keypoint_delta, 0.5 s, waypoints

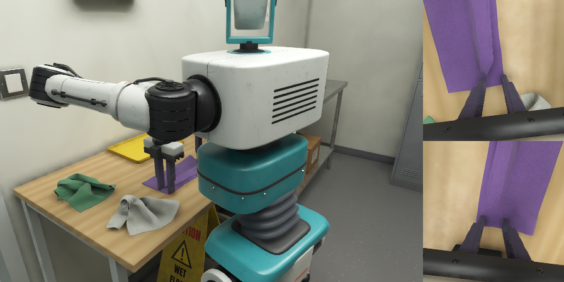R -30 521 1051, -1 100 0, -84 0 54, 38. L -153 520 858, 0 100 0, 82 0 -57, 33. Base. Camera 536, 0 38 92, 100 1 0

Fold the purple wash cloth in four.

R507501496511500492490500506 L507501495509500493491501506 B500500500
